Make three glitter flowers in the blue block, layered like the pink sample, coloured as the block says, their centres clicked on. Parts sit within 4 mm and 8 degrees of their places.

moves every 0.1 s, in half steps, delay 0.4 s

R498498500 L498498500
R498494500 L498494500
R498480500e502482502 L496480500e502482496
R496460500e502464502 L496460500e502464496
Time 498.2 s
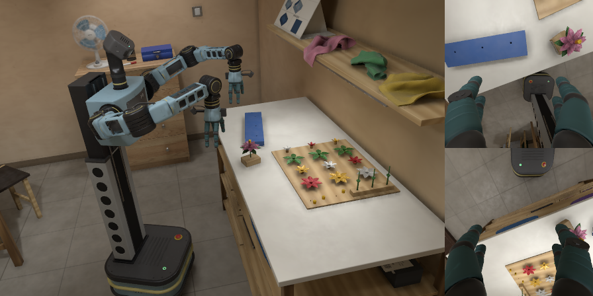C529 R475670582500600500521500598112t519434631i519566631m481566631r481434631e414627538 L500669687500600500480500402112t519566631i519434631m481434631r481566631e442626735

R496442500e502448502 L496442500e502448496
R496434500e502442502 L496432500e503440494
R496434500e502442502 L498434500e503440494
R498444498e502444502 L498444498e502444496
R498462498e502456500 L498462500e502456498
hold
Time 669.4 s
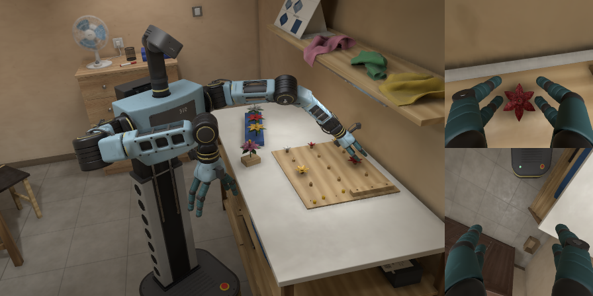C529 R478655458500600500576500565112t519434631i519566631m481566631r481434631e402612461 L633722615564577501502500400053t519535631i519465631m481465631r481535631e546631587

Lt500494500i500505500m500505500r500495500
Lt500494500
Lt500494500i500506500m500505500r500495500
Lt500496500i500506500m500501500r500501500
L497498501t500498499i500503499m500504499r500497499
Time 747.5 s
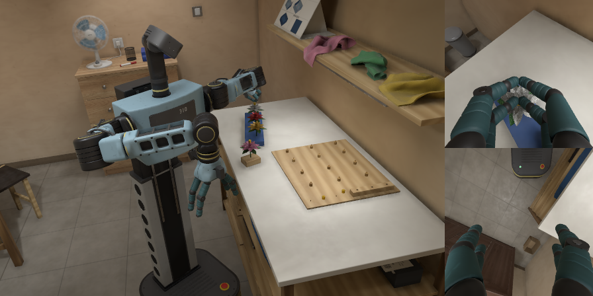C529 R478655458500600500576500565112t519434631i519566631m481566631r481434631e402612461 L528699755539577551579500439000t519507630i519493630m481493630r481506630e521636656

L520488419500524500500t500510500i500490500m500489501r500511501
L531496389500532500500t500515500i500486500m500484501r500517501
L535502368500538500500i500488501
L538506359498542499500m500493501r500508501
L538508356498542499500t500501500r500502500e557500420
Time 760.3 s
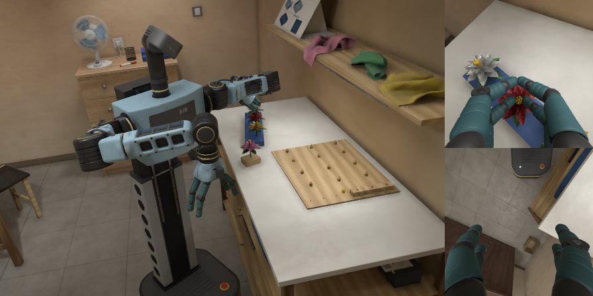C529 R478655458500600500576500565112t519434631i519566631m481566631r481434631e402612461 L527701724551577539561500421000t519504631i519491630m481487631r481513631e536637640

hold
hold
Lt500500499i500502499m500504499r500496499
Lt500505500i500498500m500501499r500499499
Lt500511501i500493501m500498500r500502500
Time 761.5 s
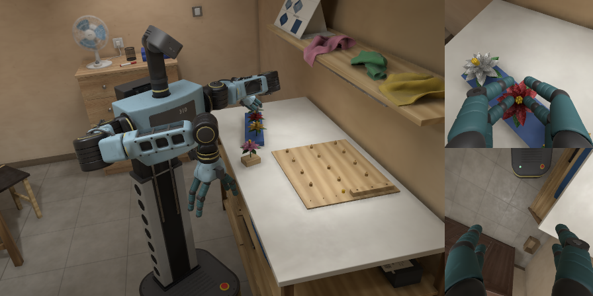C529 R478655458500600500576500565112t519434631i519566631m481566631r481434631e402612461 L527702724551577539561500421016t519516631i519484631m481484631r481516631e536637640

L497486501
hold
L497494501
hold
Lt500496500i500505500m500505500r500495500
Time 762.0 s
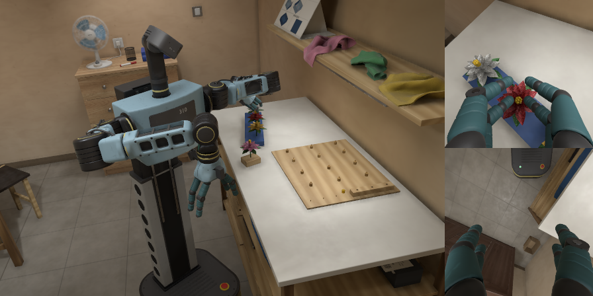C529 R478655458500600500576500565112t519434631i519566631m481566631r481434631e402612461 L527700723551577539561500421016t519516631i519484631m481484631r481516631e536637639

hold
Lt500496500i500505500
Lt500496500i500505500m500505500r500495500
Lt500496500i500505500m500505500r500495500
Lt500495500i500505500m500505500r500495500
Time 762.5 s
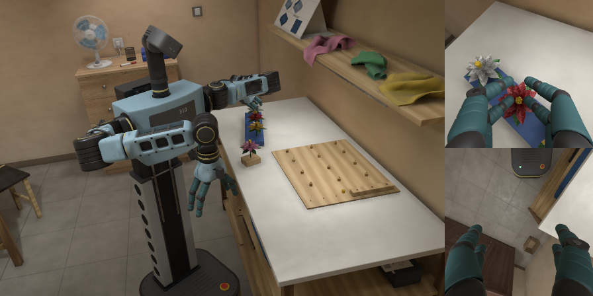C529 R478655458500600500576500565112t519434631i519566631m481566631r481434631e402612461 L527699724551577539561500421014t519515631i519485631m481485631r481516631e536637639

Lt500495500i500505500m500505500r500495500
Lt500497500i500502500m500502500r500498500
L497502501t500492496i500514493m500513494r500487494
L497504501t500496498i500507497m500506497r500493497
L497510501r500494498
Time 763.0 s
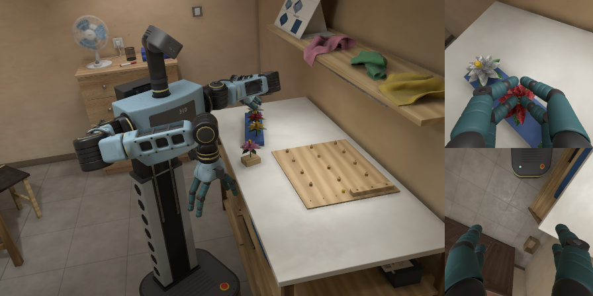C529 R478655458500600500576500565112t519434631i519566631m481566631r481434631e402612461 L527699724551577539561500421000t519508631i519493631m481493631r481508631e536637639

L497512501
L498516499
L500520500t500497499m500505498r500495498
L500522500t500498499i500505498r500496498
L501522503
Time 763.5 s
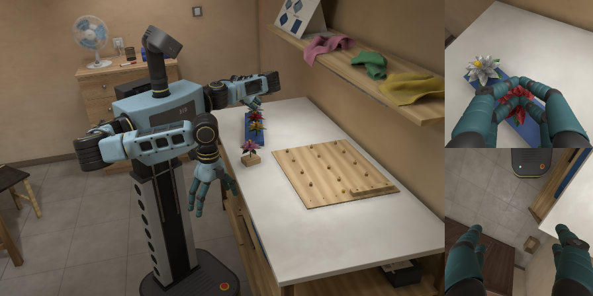C529 R478655458500600500576500565112t519434631i519566631m481566631r481434631e402612461 L527700724551577539561500421000t519506631i519494631m481494631r481506631e536637639

L501516503
L503508504m500504499
L504500505r500496499
L504494505m500503499
L503492502r500497499
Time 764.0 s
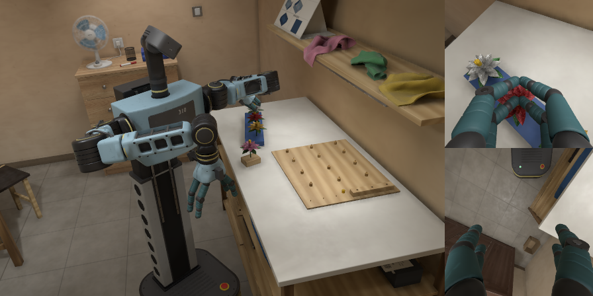C529 R477656457500600500576500565112t519434631i519566631m481566631r481434631e402612461 L526700723551576540561501421000t519507631i519494631m481494630r481506630e536637640

hold
hold
Lt500498499
hold
Li500504498
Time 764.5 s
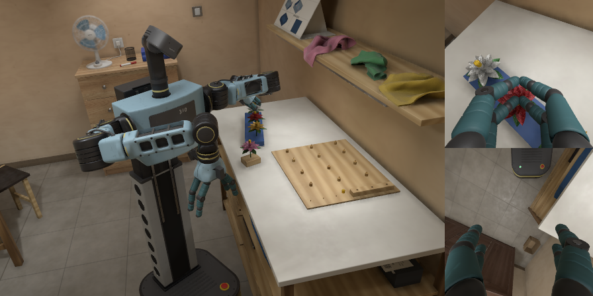C529 R478655458500600500576500565112t519434631i519566631m481566631r481434631e402612461 L527700724551577539561500421000t519507631i519494631m481494631r481507631e536637639

hold
hold
L505490482500504500500t500499499i500502498m500501499r500498499
L516484463500510500500t500506500i500495500m500494500r500506500
L533486429500518500500t500512500i500487500m500487500r500513500
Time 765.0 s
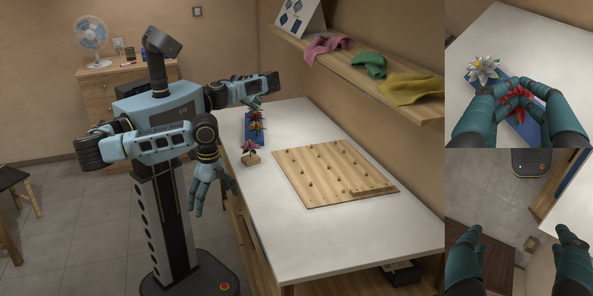C529 R478655458500600500576500565112t519434631i519566631m481566631r481434631e402612461 L527699724551577539561500421000t519507631i519494631m481494631r481507631e536637639

L546494402500526500500t500513500i500485500m500486500r500515500
L555504382498532499500t500509500i500489500r500510500
L560512373498534499500t500504500m500495500
L561516371498536499500t500501500e532510403
L561516371498536499500e526510400
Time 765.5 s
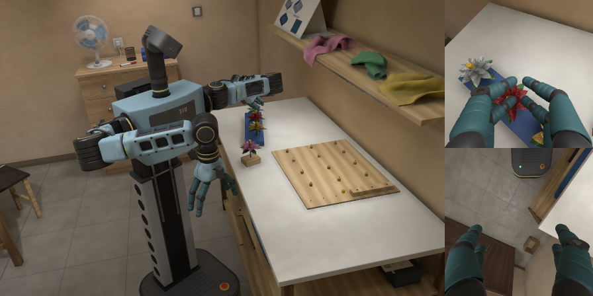C529 R478655458500600500576500565112t519434631i519566631m481566631r481434631e402612461 L530698717553577536556500417012t519515631i519487631m481486631r481514631e539637635

L559518370498538499500t500499500e522502400
L560518369498538499500i500501500m500501500r500499500e516496399
L560518369498536499500e509494399
L560516369497536501500
L560516369497536501500
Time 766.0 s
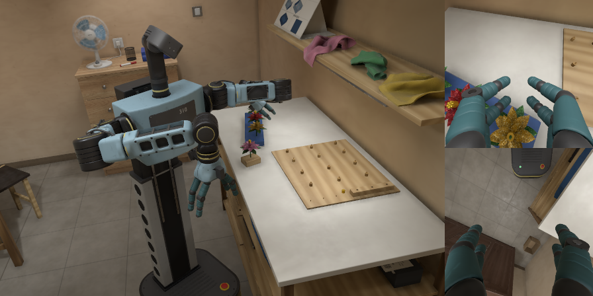C529 R478655458500600500576500565112t519434631i519566631m481566631r481434631e402612461 L544700690560577523534501406026t519521631i519479631m481479631r481521631e546638614

L560516369498536499500
L562516370498536499500
L562516370498536499500
L560516369500536500500
L560516369500536500500
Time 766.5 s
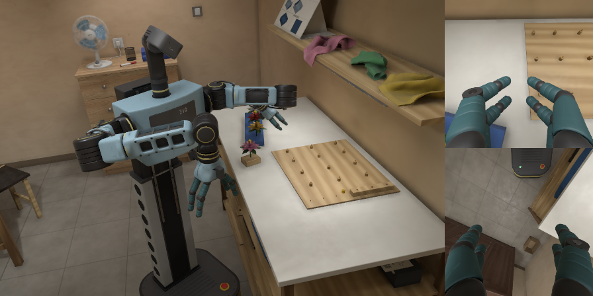C529 R478655458500600500576500565112t519434631i519566631m481566631r481434631e402612461 L556704664564577507511500401024t519520631i519480631m481480631r481520631e547637593

L560516369500536500500
L559516370498536499500
L559516370498536499500
L559516370498536499500
L559516370498536499500
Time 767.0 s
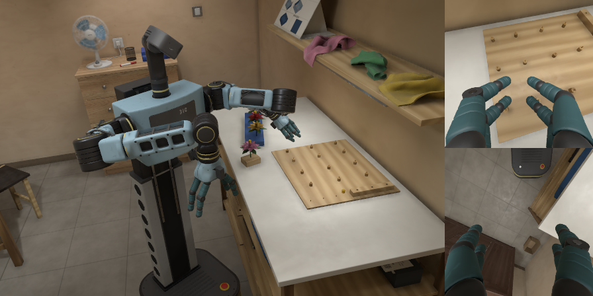C529 R478655458500600500576500565112t519434631i519566631m481566631r481434631e402612461 L569707638563577492487500401024t519520631i519480631m481480631r481520631e542634573

L560514369500536500500e460484445
L560514369500536500500
L560514369500536500500
L559514370498536499500
L560516369498536499500
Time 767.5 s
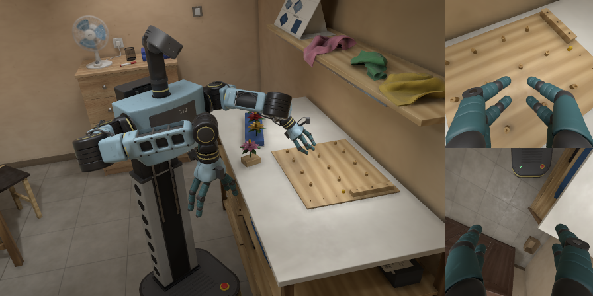C529 R478655458500600500576500565112t519434631i519566631m481566631r481434631e402612461 L580711614560577478466500406024t519520631i519480631m481480631r481520631e535632562

L559516370498536499500
L559516370498536499500e486512485
L558514372498534499500e490512490
L554514379501532498500e497512496
L544510401501526498500e498516499
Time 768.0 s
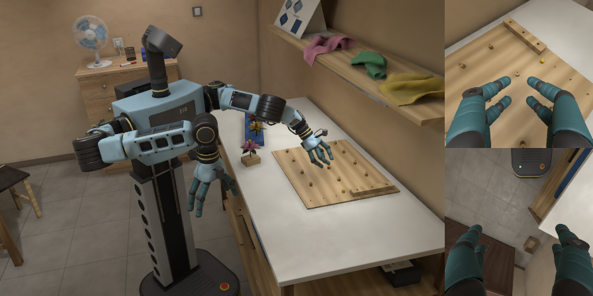C529 R478655458500600500576500565112t519434631i519566631m481566631r481434631e402612461 L593714586552577463442500418024t519520631i519480631m481480631r481520631e528631553

L532506426501520498500e500516500
L519502458498512499500e504508505
Le504504505
hold
hold
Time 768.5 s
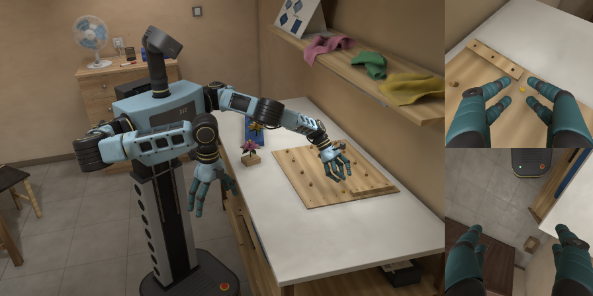C529 R478655458500600500576500565112t519434631i519566631m481566631r481434631e402612461 L603717564544577454428500431024t519520631i519480631m481480631r481520631e526633552

hold
hold
hold
hold
hold
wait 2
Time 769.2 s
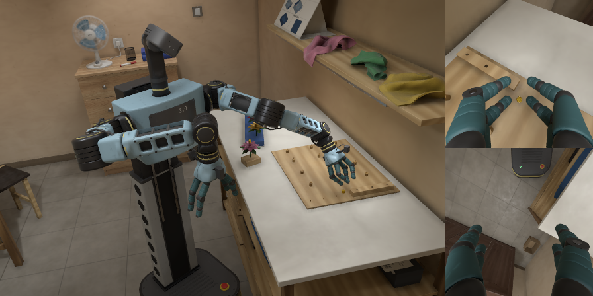C529 R478655458500600500576500565112t519434631i519566631m481566631r481434631e402611460 L605718560542577452425500434024t519520631i519480631m481480631r481520631e527634552

L498518499
L497538498501502498500
L497552498
L498554499t500496500i500504500m500504500r500496500
L498542499
L498528499t500496500i500505500m500504500r500496500
Lt500496500i500505500m500504500r500496500
L497506501t500496500i500504500m500504500r500496500
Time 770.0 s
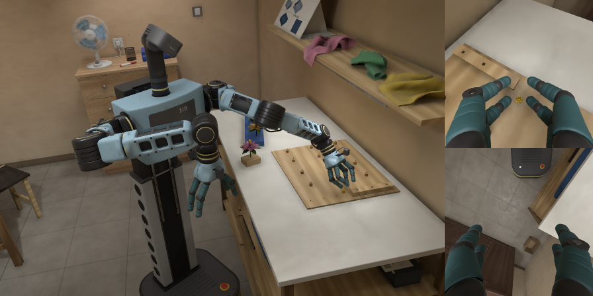C529 R478655458500600500576500565112t519434631i519566631m481566631r481434631e402611460 L604723560542577452424500435024t519520631i519480631m481480631r481520631e528639553

Lt500496500i500504500m500504500r500496500
Lt500496500i500505500m500504500r500496500
Lt500496500m500499500r500501500
L497498501t500496500i500505500r500501500
L497488501t500496500i500505500
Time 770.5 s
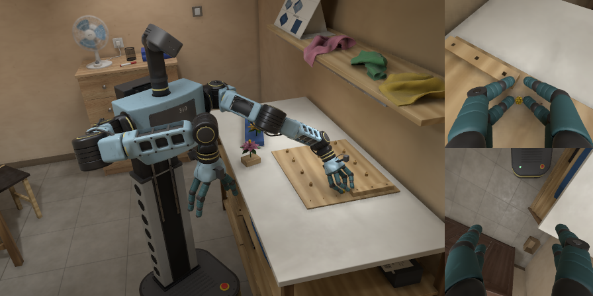C529 R478655458500600500576500565112t519434631i519566631m481566631r481434631e402611460 L605728560542577452424500435010t519513631i519487631m481486631r481514631e528642554

L497478501t500496500i500505500
L497470501t500499500i500501500m500501500r500499500
L498468499t500497498i500506497m500507498r500493497
L499476502t500497500i500503500m500504500r500495500
Lt500499500i500502499m500501500r500499500
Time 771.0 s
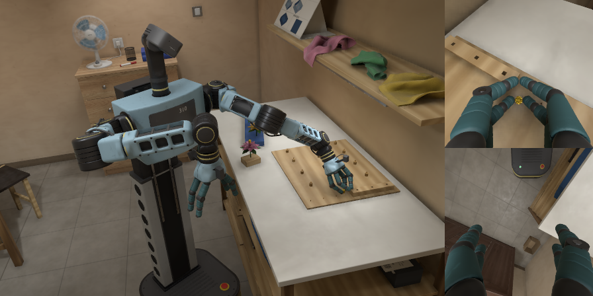C529 R478655458500600500576500565112t519434631i519566631m481566631r481434631e402611460 L604728560542577452424500435000t519508631i519493631m481485631r481515631e528641554

L499494502t500497499i500505498m500504499r500496499
Lm500504498
hold
Lr500496498
hold
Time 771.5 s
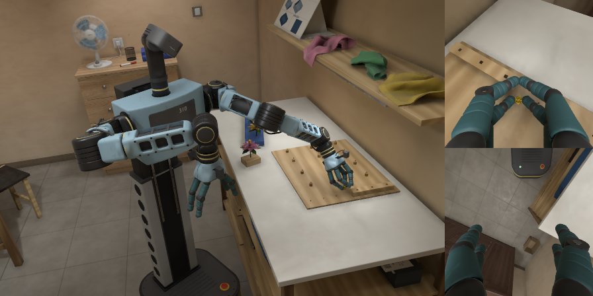C529 R478655458500600500576500565112t519434631i519566631m481566631r481434631e402611460 L604723560542577452424500435000t519507631i519493632m481486631r481514631e527639553

hold
hold
L483494522500494500500e497490496
L468490549500486500500e497484496
L446482580500478500500e495476493
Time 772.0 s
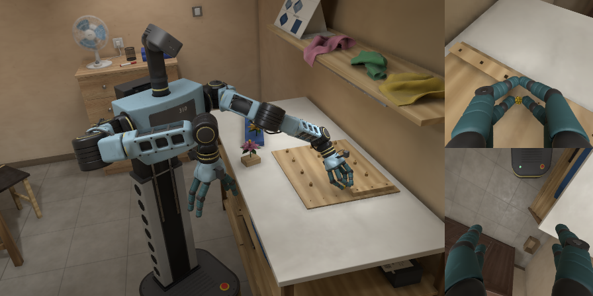C529 R478655458500600500576500565112t519434631i519566631m481566631r481434631e402611460 L605723560542577452424500435000t519507631i519494631m481486631r481513631e527639553

L432478604500472500500t500498499
L422476619500468500500
L416474625500464500500
L415474627499464502500e508486507
L415474627501464503500i500504498e516486516
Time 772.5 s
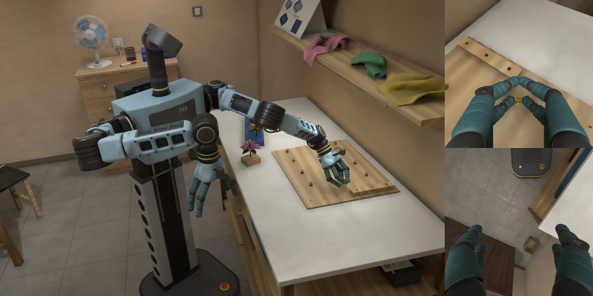C529 R478655458500600500576500565112t519434631i519566631m481566631r481434631e402611460 L601722566545576454428500430000t519507631i519494631m481486631r481513631e527636552

L417476628501464503500t500498499
L417476628502464501500
L414474628500464500500
L414474628500464500500
L414474628500464500500t500498499e544510557
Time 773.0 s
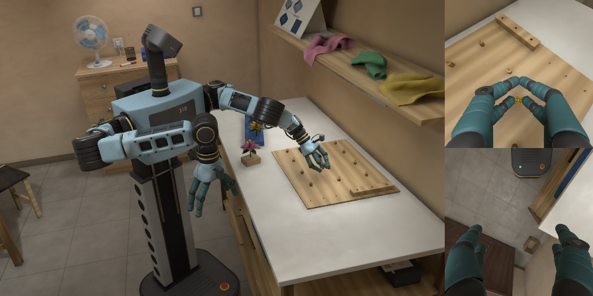C529 R478655458500600500576500565112t519434631i519566631m481566631r481434631e402611460 L584717592555576467448500415000t519507631i519494631m481486631r481513631e528632553

L416474629500464500500
L416474629500464500500
L417474628500466500500
L417474628500466500500
L417474628502464501500
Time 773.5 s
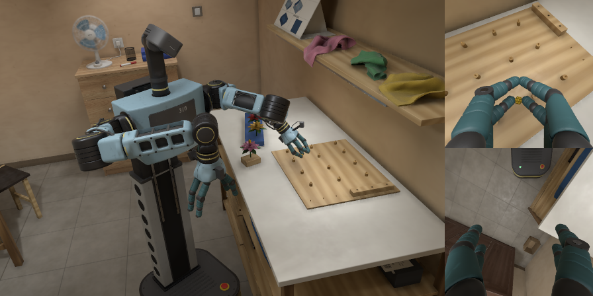C529 R478655458500600500576500565112t519434631i519566631m481566631r481434631e402611460 L568712617562576481470500404000t519507631i519494631m481486631r481513631e535634562

L415474627502464501500
L415474627500464500500
L415474627500464500500
L415474627500464500500
L415474627500464500500
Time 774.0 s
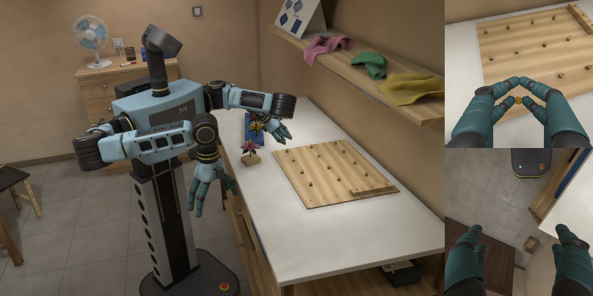C529 R478655458500600500576500565112t519434631i519566631m481566631r481434631e402611460 L552707643564576496494500400000t519507631i519494631m481486631r481513631e544640581

L413474626502464501500
L414478624502464501500t500499499
L419482620502466501500
L433488598500472500500i500503498
L449492574500478500500t500498499i500503498
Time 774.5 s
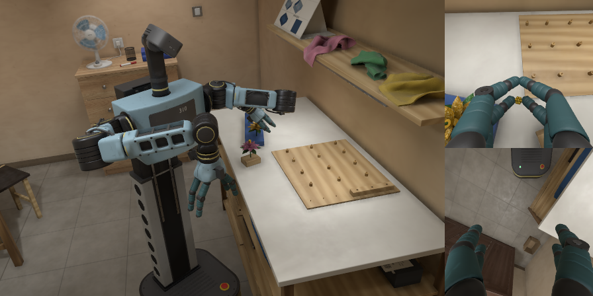C529 R478655458500600500576500565112t519434631i519566631m481566631r481434631e402611460 L536702668563577511518499402000t519507631i519494631m481486631r481513631e546644606

L469496542
L482498520
hold
hold
hold
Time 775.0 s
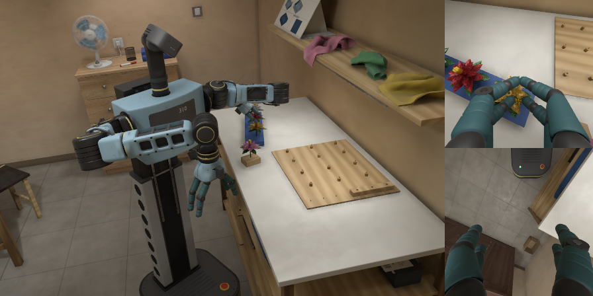C529 R478655458500600500576500565112t519434631i519566631m481566631r481434631e402611460 L523699688560577523536499407000t519508630i519494630m481486631r481513631e543643624

hold
hold
hold
hold
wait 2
L509500508
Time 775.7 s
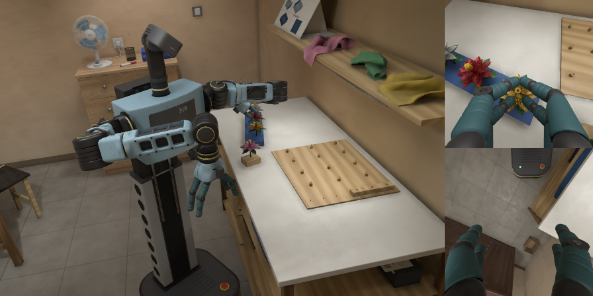C529 R478655458500600500576500565112t519434631i519566631m481566631r481434631e402611460 L521699690559577524538500408000t519507630i519494630m481486631r481513631e542643625

L521500512
L526500515502500501500
L523500513
L513502510
hold
L501504503
L499506502i500504499
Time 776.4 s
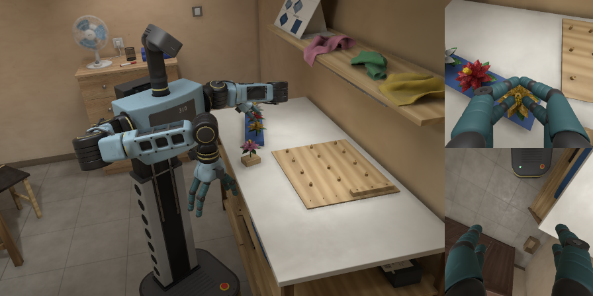C529 R478655458500600500576500565112t519434631i519566631m481566631r481434631e402611460 L525700692559577525538500408000t519507630i519494630m481486631r481513631e543643624

L498508499
L498508499
L497508498
L497508498
L494506499
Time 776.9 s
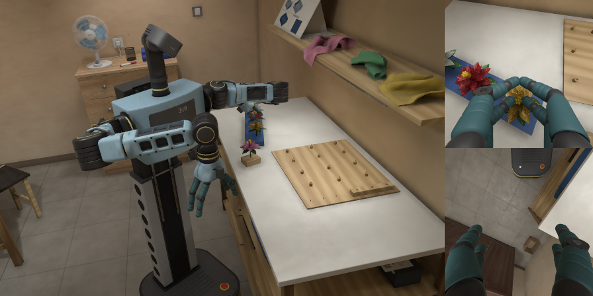C529 R478655458500600500576500565112t519434631i519566631m481566631r481434631e402611460 L526701692559577525538501408000t519508630i519494631m481486631r481513631e543643623

L496504500
hold
hold
hold
hold
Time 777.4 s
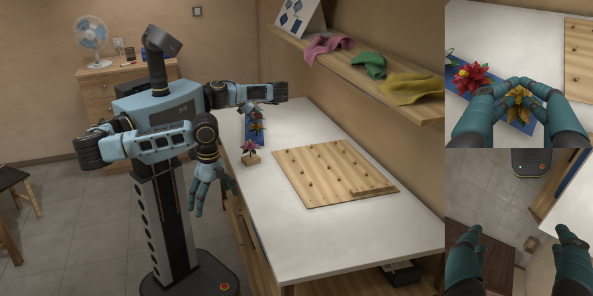C529 R478655458500600500576500565112t519434631i519566631m481566631r481434631e402611460 L526702692559577525538501408000t519508630i519494631m481486631r481513631e543643624

hold
Lt500499500i500502499r500497499
Lt500503501i500496500m500501500r500499500
Lt500508500i500490500m500499500r500502500
Lt500509500i500489500m500498500r500503500
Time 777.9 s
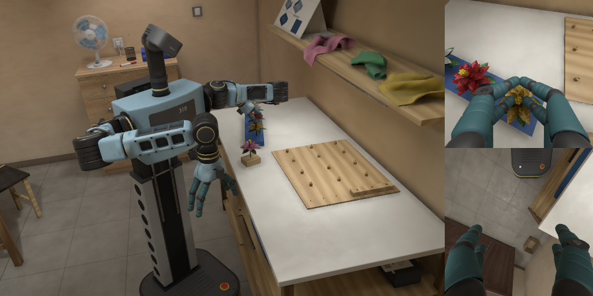C529 R478655458500600500576500565112t519434631i519566631m481566631r481434631e402611460 L526702692559577525538501408000t519508630i519494631m481486631r481513631e543643624

Lt500506500m500498500r500503500
Li500496500
L497496501r500501500
L497488501498500499500i500501500
L497482501i500501500
L497480501
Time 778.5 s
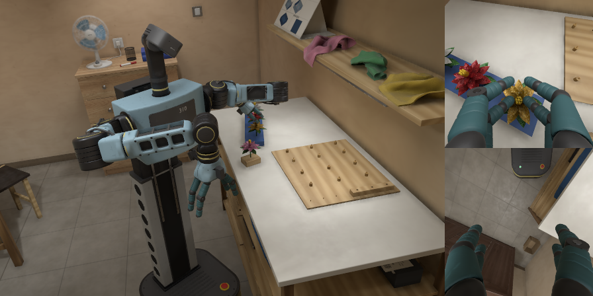C529 R478655458500600500576500565112t519434631i519566631m481566631r481434631e402611460 L526702692559577525538501408016t519516631i519484631m481484631r481516631e543643624

L497484501t500499500
hold
hold
hold
Lt500496500i500504500m500505500r500496500
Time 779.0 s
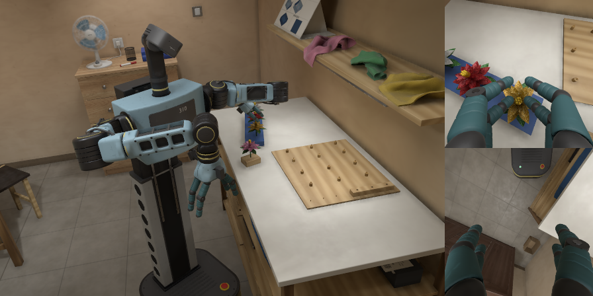C529 R478655458500600500576500565112t519434631i519566631m481566631r481434631e402611460 L526700692559577524538500408016t519517631i519484631m481484631r481516631e543643624

hold
Lt500496500i500504500m500505500r500496500
Lt500496500i500504500m500505500r500496500
Lt500496500i500504500m500505500r500496500
Lt500496500i500504500m500505500r500496500
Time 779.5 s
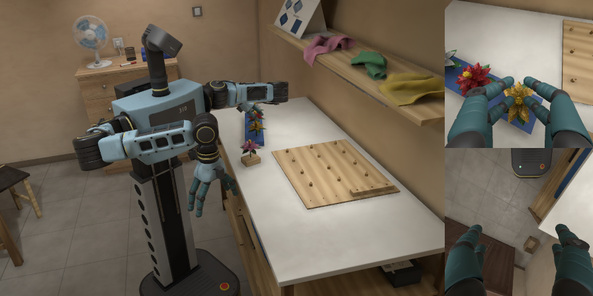C529 R478655458500600500576500565112t519434631i519566631m481566631r481434631e402611460 L526699692559577524538500408012t519514631i519486631m481486631r481515631e543643623

Lt500496500i500504500m500505500r500496500
Lt500496500i500504500r500496500
Li500504500r500495500
L498504499t500492496i500512494m500513493r500488494
L497508501t500496498i500506497m500507497r500494497
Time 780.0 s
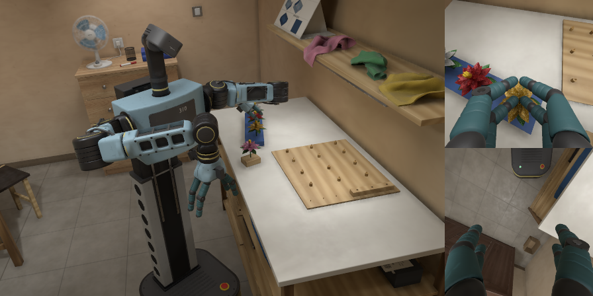C529 R478655458500600500576500565112t519434631i519566631m481566631r481434631e402611460 L526699692559577524538500408000t519508631i519491631m481493631r481509631e543643623

L497514501
L497516501r500495498
L498520499i500505498r500495498
L500522500t500497499m500505498
Lr500496498
L503516504
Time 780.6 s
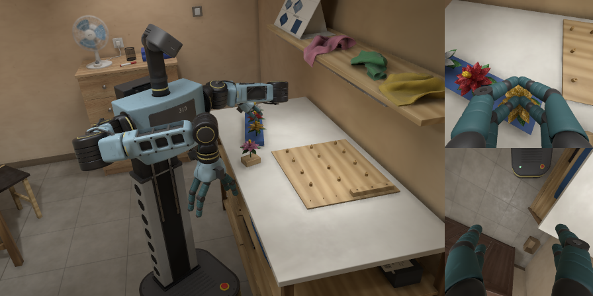C529 R478655458500600500576500565112t519434631i519566631m481566631r481434631e402611460 L526700692559577525538500408000t519505631i519493631m481495631r481507631e543642624

L504508505t500497499m500504499
L504500505r500496499
L505494503t500498499m500503499
L503492502i500504498
Lr500496499
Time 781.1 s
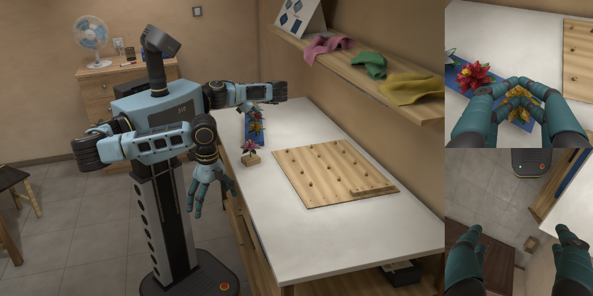C529 R477656457500600500576500565112t519434631i519566631m481566631r481434631e402611460 L525700692559577525538500408000t519506631i519493631m481496630r481508630e543642624

hold
hold
Lr500496498
L497498501
Lm500503498
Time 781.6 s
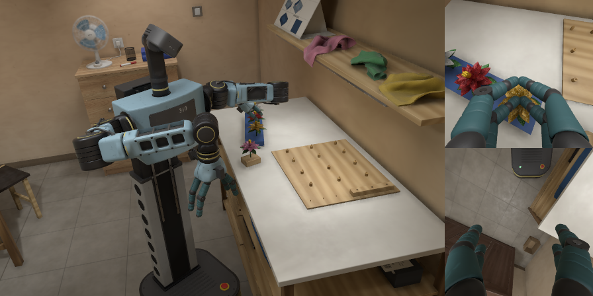C529 R478655458500600500576500565112t519434631i519566631m481566631r481434631e402611460 L526700692559577524538500408000t519506631i519493631m481495631r481508631e543643623

hold
hold
hold
Lr500497499
hold
